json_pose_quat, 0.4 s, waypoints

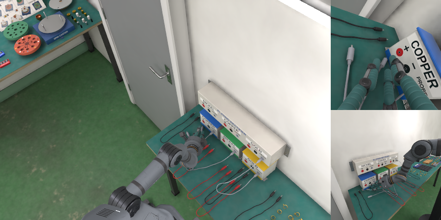R 464 -528 841, 56 -68 -47, 30 -36 88, 25. Base. Camera -430 100 2564, 53 -27 -80, -60 -79 -14
{"arm": {"position": [0.464, -0.528, 0.841], "rotation": [0.485, 0.807, 0.290, 0.173], "gripper": 0.025}, "base": [0.000, 0.000, 0.000]}

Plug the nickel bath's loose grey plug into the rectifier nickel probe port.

{"arm": {"position": [0.471, -0.542, 0.834]}}
